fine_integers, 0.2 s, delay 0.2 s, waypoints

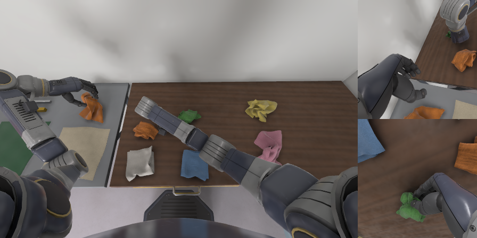R 484 -10 837, 39 -82 -41, -17 37 -91, 1, tips 16 38 124, 21 54 127, 2 54 126, -12 47 122, -27 49 110. L 495 372 1002, 15 -19 -97, -61 75 -25, 40, tips 15 -19 125, 21 -74 126, 4 -75 125, -12 -75 122, -28 -77 109. Base. Head 0 57. Camera 103 2 1471, 54 0 -84, 0 -100 0
48380,-992,83723,-5310,23993,-15462,67,1637,3810,12446,2126,5402,12671,228,5352,12633,-1250,4729,12164,-2718,4895,10951,49531,37201,100164,-10128,28697,-3606,3971,1520,-1947,12478,2061,-7377,12583,377,-7459,12543,-1218,-7534,12185,-2790,-7708,10931,0,0,0,-9,10012

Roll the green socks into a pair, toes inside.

48099,-512,83565,-5374,24332,-14987,0,2072,7795,10234,1902,2730,11371,528,3952,11933,-1240,4691,12146,-2789,5077,10950,49533,37210,100159,-10127,28697,-3602,3934,1532,-1948,12483,2063,-7402,12587,376,-7394,12575,-1221,-7608,12179,-2783,-7760,10932,-83,3,0,-11,10010
